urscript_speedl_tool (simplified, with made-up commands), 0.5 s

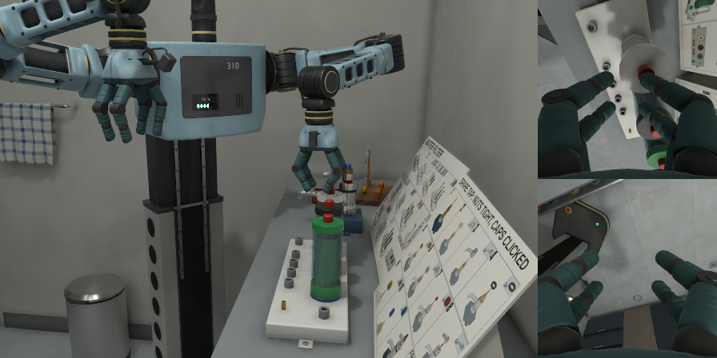R -228 114 791, 0 100 0, -46 0 -89, 56, tips 19 -36 131, 19 36 131, -19 36 131, -19 -36 131. L 111 262 996, 3 100 -1, 91 -3 -40, 25, tips 19 20 129, 19 -21 131, -19 -21 131, -19 21 131. Base. Camera 464, 0 24 97, 100 0 0

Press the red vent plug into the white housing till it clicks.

right: speedl(in_tool([0.002, 0.000, 0.000, 0.00, 0.00, 0.00]), a=5)
right: rq_move(125)
right: set_thumb([0.000, 0.000, 0.000])
right: set_index([0.000, 0.000, 0.000])
right: set_middle([0.000, 0.000, 0.000])
right: set_ring([0.000, 0.000, 0.000])
left: speedl(in_tool([0.000, 0.000, -0.049, 0.00, 0.00, 0.00]), a=5)
left: rq_move(195)
left: set_thumb([0.000, -0.002, 0.000])
left: set_index([0.000, 0.000, 0.000])
left: set_middle([0.000, 0.000, 0.000])
left: set_ring([0.000, 0.000, 0.000])
set_base([0.000, 0.000, 0.000])
